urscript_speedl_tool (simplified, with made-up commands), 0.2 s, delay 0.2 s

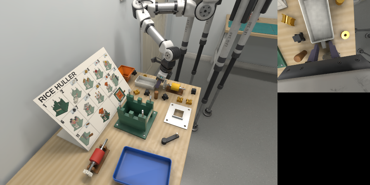R 107 579 672, -23 97 11, 42 0 91, 34. Base. Camera 614, -2 69 72, 100 2 0

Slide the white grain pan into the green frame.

speedl(in_tool([-0.001, 0.001, 0.003, 0.00, 0.00, 0.00]), a=5)
rq_move(177)
set_base([0.000, 0.000, 0.00])
